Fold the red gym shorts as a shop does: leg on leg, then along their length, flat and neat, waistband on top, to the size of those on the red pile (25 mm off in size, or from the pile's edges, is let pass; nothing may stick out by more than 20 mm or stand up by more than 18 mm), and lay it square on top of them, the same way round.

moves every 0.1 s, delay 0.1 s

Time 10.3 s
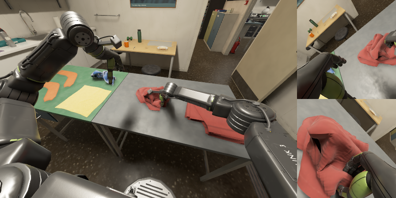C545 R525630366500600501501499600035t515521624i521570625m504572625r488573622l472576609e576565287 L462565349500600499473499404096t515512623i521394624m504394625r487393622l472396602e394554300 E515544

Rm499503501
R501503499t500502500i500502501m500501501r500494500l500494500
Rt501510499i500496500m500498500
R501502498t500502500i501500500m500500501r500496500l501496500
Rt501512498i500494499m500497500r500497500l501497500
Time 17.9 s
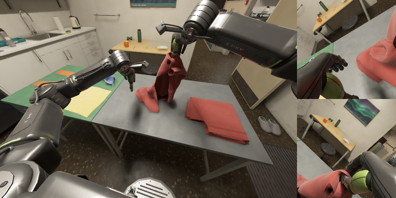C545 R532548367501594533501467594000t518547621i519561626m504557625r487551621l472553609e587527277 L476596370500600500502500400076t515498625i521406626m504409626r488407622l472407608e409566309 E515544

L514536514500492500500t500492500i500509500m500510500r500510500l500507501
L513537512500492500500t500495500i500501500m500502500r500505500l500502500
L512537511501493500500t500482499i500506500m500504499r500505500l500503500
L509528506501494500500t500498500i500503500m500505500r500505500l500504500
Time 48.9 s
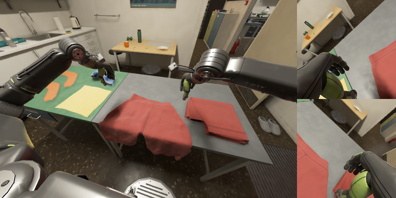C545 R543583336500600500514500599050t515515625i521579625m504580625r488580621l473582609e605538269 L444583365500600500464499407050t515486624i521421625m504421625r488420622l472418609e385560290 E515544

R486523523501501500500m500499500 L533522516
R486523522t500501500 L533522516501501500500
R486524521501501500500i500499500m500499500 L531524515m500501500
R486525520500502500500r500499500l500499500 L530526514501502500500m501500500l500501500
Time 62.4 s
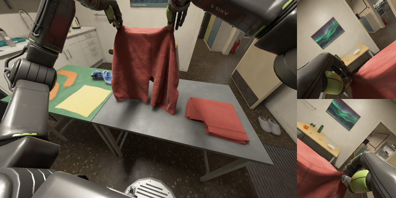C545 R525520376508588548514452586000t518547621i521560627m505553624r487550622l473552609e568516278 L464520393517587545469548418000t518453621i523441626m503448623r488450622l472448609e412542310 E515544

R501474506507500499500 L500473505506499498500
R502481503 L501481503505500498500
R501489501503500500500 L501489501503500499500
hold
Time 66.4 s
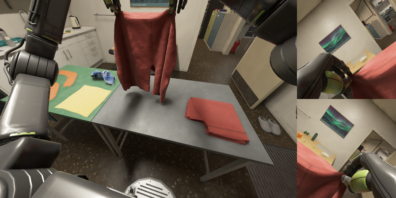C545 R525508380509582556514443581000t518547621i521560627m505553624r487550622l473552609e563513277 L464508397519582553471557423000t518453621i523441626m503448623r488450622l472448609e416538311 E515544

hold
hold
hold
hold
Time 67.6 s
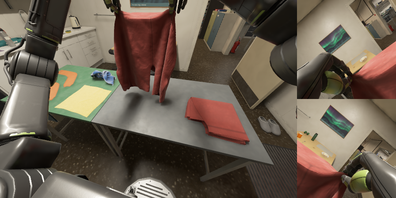C545 R525508380509582556514443581000t518547621i521560627m505553624r487550622l473552609e563513277 L464508397519582553471557423000t518453621i523441626m503448623r488450622l472448609e416538311 E515544

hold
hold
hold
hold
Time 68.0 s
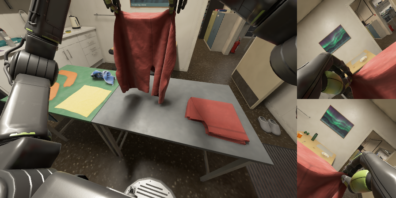C545 R525508380509582556514443581000t518547621i521560627m505553624r487550622l473552609e563513277 L464508397519582553471557423000t518453621i523441626m503448623r488450622l472448609e416538311 E515544

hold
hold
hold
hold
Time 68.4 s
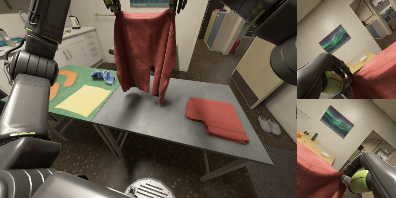C545 R525508380509582556514443581000t518547621i521560627m505553624r487550622l473552609e563513277 L464508397519582553471557423000t518453621i523441626m503448623r488450622l472448609e416538311 E515544

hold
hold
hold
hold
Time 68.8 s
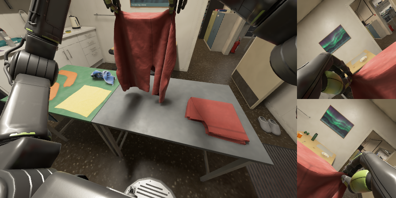C545 R525508380509582556514443581000t518547621i521560627m505553624r487550622l473552609e563513277 L464508397519582553471557423000t518453621i523441626m503448623r488450622l472448609e416538311 E515544

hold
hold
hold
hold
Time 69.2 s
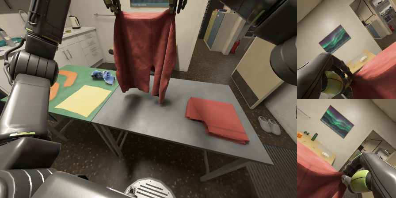C545 R525508380509582556514443581000t518547621i521560627m505553624r487550622l473552609e563513277 L464508397519582553471557423000t518453621i523441626m503448623r488450622l472448609e416538311 E515544

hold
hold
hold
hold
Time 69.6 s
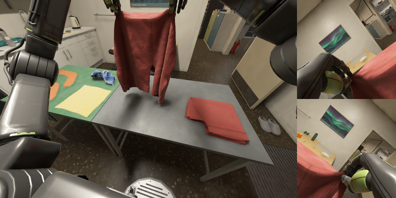C545 R525508380509582556514443581000t518547621i521560627m505553624r487550622l473552609e563513277 L464508397519582553471557423000t518453621i523441626m503448623r488450622l472448609e416538311 E515544

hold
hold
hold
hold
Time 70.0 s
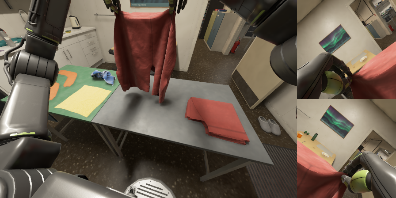C545 R525508380509582556514443581000t518547621i521560627m505553624r487550622l473552609e563513277 L464508397519582553471557423000t518453621i523441626m503448623r488450622l472448609e416538311 E515544

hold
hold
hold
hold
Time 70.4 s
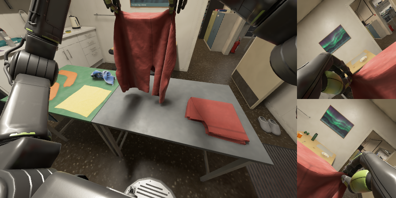C545 R525508380509582556514443581000t518547621i521560627m505553624r487550622l473552609e563513277 L464508397519582553471557423000t518453621i523441626m503448623r488450622l472448609e416538311 E515544

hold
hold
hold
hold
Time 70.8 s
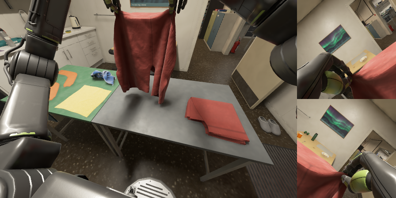C545 R525508380509582556514443581000t518547621i521560627m505553624r487550622l473552609e563513277 L464508397519582553471557423000t518453621i523441626m503448623r488450622l472448609e416538311 E515544

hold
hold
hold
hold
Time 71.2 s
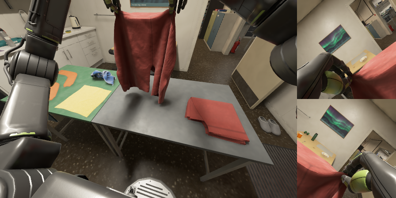C545 R525508380509582556514443581000t518547621i521560627m505553624r487550622l473552609e563513277 L464508397519582553471557423000t518453621i523441626m503448623r488450622l472448609e416538311 E515544

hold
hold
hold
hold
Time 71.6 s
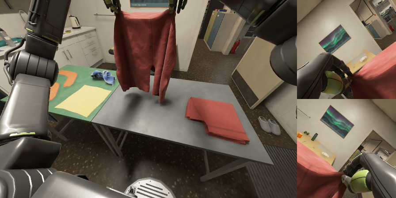C545 R525508380509582556514443581000t518547621i521560627m505553624r487550622l473552609e563513277 L464508397519582553471557423000t518453621i523441626m503448623r488450622l472448609e416538311 E515544

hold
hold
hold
R499499490499500500500 L499498491499500500500
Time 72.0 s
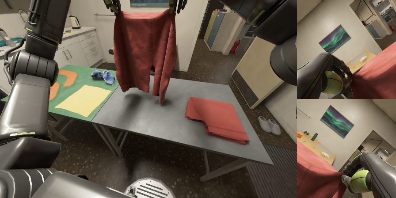C545 R525508380509582556514443581000t518547621i521560627m505553624r487550622l473552609e563513277 L464508397519582553471557423000t518453621i523441626m503448623r488450622l472448609e416538311 E515544

R497499483498500500500 L497498483498500501500
R495497475497500500500 L495498475498500501500
R493497468496500501500 L493497469497500501500e485499492
R492498466495500501500 L492498467496500502500e484497490
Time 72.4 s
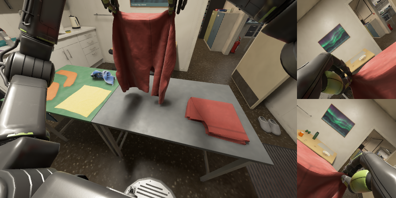C545 R524508374509584554514445583000t518547621i521560627m505553624r487550622l473552609e566511275 L462508390519584552471555422000t518453621i523441626m503448623r488450622l472448609e412538309 E515544

R493498467495500501500 L492498467496500502500
R493498467495500501500 L493498468495500501500
R493499468495501500500 L493498468495500501500
R493498467495500500500 L493498467495500502500
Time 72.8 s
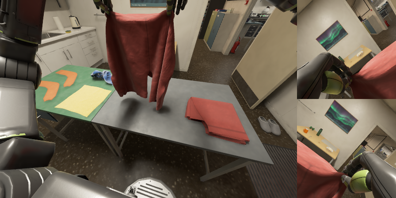C545 R520508360507587548514451586000t518547621i521560627m505553624r487550622l473552609e570507272 L458508377517587546470549418000t518453621i523441626m503448623r488450622l472448609e406537305 E515544

R492498467495500501500e503495496 L492498467495500502500
R493498467495500501500 L492498468495500502500
R493499468495500501500 L493498468495500502500
R493498468495500501500 L493499468495501502500
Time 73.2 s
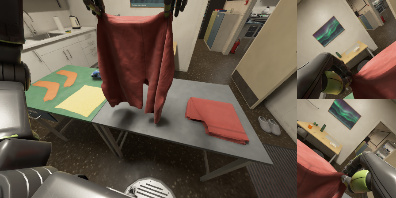C545 R516508346507591542515458589000t518547621i521560627m505553624r487550622l473552609e572504269 L454508363515590540469543415000t518453621i523441626m503448623r488450622l472448609e401537302 E515544

R492498468494500500500 L492498468495501502500
R492498467494500500500 L492498468495500502500
R492499468494500501500 L493498468494500502500
R493498468494500501500e497488488 L493498468494500502500e491490487
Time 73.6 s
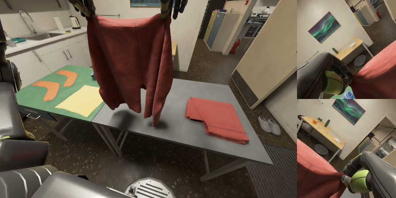C545 R512508332506594535515465592000t518547621i521560627m505553624r487550622l473552609e571501266 L450508349512593533467536412000t518453621i523441626m503448623r488450622l472448609e397536299 E515544

R493498468493500501500e496485484 L493498468494500502500e487487482
R493498467493500501500e495484482 L492498467493500503500e488487482
R493498468492500501500e494483479 L493498468492500503500e491487483
R493499469490500501500e493484481 L494498469491500503500e493486484
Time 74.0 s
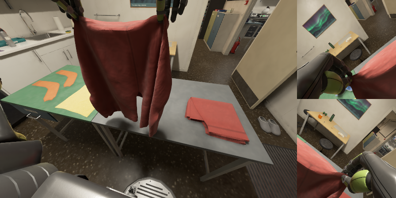C545 R508508318504597525516474595000t518547621i521560627m505553624r487550622l473552609e570495260 L446508335509597524466526409000t518453621i523441626m503448623r488450622l472448609e393531292 E515544

R493499469489500502500e493490488 L493499470490500503500e493487485
R493503470491500502500e495493491 L493503470491500503500e491492484
R494509471493500501500e498492487 L494509471493500502500e488498483
R495515473494500501500e500494489 L494515473494500502500e486504483
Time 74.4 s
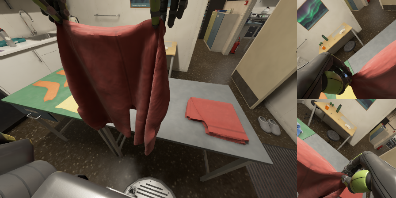C545 R504509304502599511516489598000t518547621i521560627m505553624r487550622l473552609e568490253 L443509321504599511466512407000t518453621i523441626m503448623r488450622l472448609e389526285 E515544

R496517477495500501500 L495518478495500502500e487507485
R498512487 L498511487
R501503496498500500500 L501503496499501501500
R502500500
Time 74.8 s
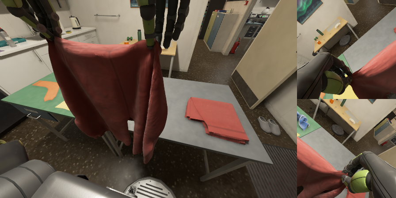C545 R502515295501600505516495599000t518547621i521560627m505553624r487550622l473552609e570488251 L440516312502600505466505406000t518453621i523441626m503448623r488450622l472448609e384528280 E515544

hold
hold
R501498499
L501498499
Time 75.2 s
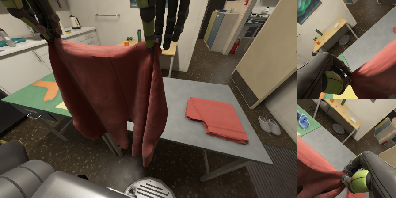C545 R502516295501600504516496599000t518547621i521560627m505553624r487550622l473552609e569488250 L440516312501600504465504406000t518453621i523441626m503448623r488450622l472448609e384528279 E515544

L501498500
hold
hold
hold
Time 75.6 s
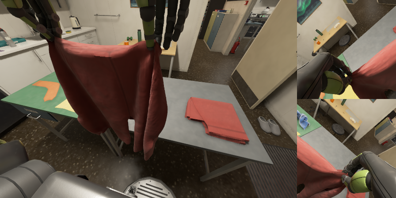C545 R502516295501600504516496599000t518547621i521560627m505553624r487550622l473552609e569488251 L440516312501600504465504406000t518453621i523441626m503448623r488450622l472448609e384528280 E515544

hold
R500512496498500500500 L500512496497500501500e494505493
R500526494495500501500 L500526494495500502500e490511490
R500531496494500501500 L500531496495500502500
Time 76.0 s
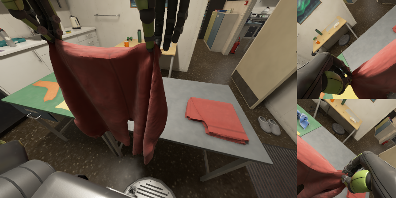C545 R501518294501600502516497599000t518547621i521560627m505553624r487550622l473552609e570489251 L440518312501600502465502406000t518453621i523441626m503448623r488450622l472448609e383528279 E515544

R501532499495500501500 L501531499496500501500
R502532501496500501500 L501532501496500501500
R502531501497500501500 L502531501496500501500
R502531500497500501500 L502531500497500501500
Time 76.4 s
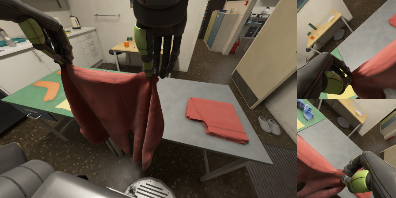C545 R501533293499600495516505599000t518547621i521560627m505553624r487550622l473552609e573493256 L440533311499600496465495406000t518453621i523441626m503448623r488450622l472448609e379536276 E515544

R502531500497500500500 L502531500497500501500
R502531501497501500500 L501531501497500502500
R502532501496500501500e501509510 L501531501497500502500
R502531502497500501500 L502531501497500501500
